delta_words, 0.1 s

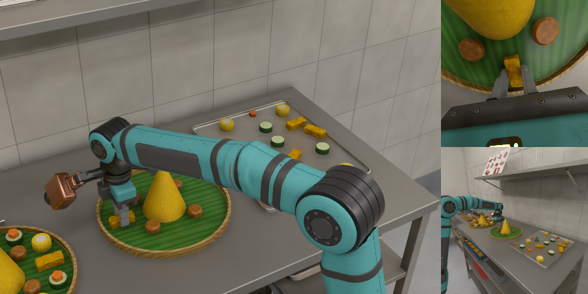R -221 997 1092, 0 100 0, 49 0 -87, 25. Base. Camera 1023, 1 58 81, 100 -2 0

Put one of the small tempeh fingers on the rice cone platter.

R right 1 down 1 open 15 B500500500
